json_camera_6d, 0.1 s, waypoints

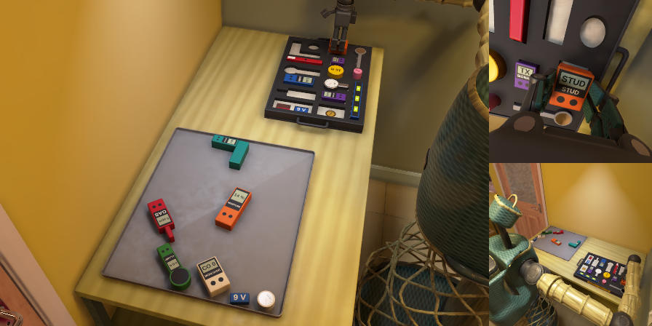R 370 -475 1831, 0 68 73, 24 -71 66, 58. Base. Camera 1899, 0 -68 -73
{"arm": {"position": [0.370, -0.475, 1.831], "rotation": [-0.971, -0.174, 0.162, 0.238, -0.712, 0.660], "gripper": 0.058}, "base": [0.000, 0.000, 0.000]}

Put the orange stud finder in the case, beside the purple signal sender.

{"arm": {"position": [0.369, -0.474, 1.829], "rotation": [-0.971, -0.174, 0.162, 0.238, -0.711, 0.662], "gripper": 0.053}, "base": [0.000, 0.000, 0.000]}
